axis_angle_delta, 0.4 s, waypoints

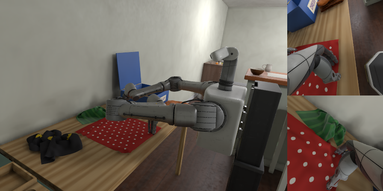R 786 -175 806, -16 0 -99, 99 -4 -16, 104, tips 9 -10 133, 24 108 136, 6 113 135, -12 113 132. L 440 -77 805, -17 30 -94, -47 81 34, 36, tips 14 -25 134, 25 -77 135, 7 -76 135, -11 -77 131. Base. Camera -34 971 1426, 46 -84 -31, -86 -50 7

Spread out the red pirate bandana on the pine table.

right position: 0.0 0.0 0.6; rotation: 0.53 0.77 0.36 0.7; gripper: 9.0; thumb: 0.2 1.1 0.1; index: 0.0 -0.4 -0.1; middle: 0.0 -0.9 0.0; ring: 0.0 -0.9 0.0
left position: 0.2 0.0 2.1; rotation: 0.14 0.74 0.65 0.5; gripper: 5.2; thumb: -0.2 0.9 0.0; index: -0.1 -1.1 0.0; middle: 0.0 -0.9 0.0; ring: 0.0 -0.9 0.0
base: 0.1 0.0 0.0
